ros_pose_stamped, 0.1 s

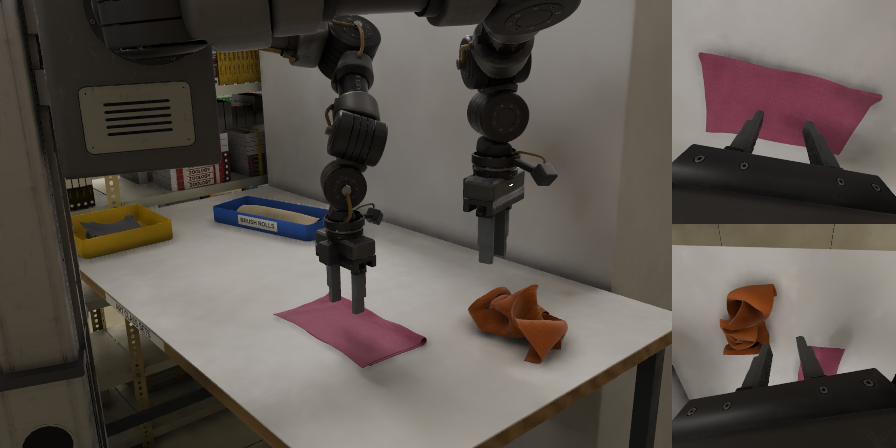R 541 -105 172, 0 0 -100, -84 -55 0, 35. L 361 69 52, -1 1 -100, 31 -95 -1, 55. Base. Camera 22 -938 514, 29 91 -29, 95 -32 -4
right_pose: {position: {x: 0.5407, y: -0.1053, z: 0.1720}, orientation: {x: -0.879, y: 0.476, z: 0.000, w: 0.001}}
right_gripper: {position: 0.0345}
left_pose: {position: {x: 0.3608, y: 0.0694, z: 0.0524}, orientation: {x: -0.987, y: -0.158, z: 0.003, w: 0.003}}
left_gripper: {position: 0.0554}
base: {forward: 0.0000, left: 0.0000, turn_left: 0.000}

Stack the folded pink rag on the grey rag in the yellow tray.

right_pose: {position: {x: 0.5401, y: -0.1059, z: 0.1719}, orientation: {x: -0.879, y: 0.476, z: 0.000, w: 0.001}}
right_gripper: {position: 0.0350}
left_pose: {position: {x: 0.3613, y: 0.0679, z: 0.0394}, orientation: {x: -0.987, y: -0.158, z: 0.002, w: 0.002}}
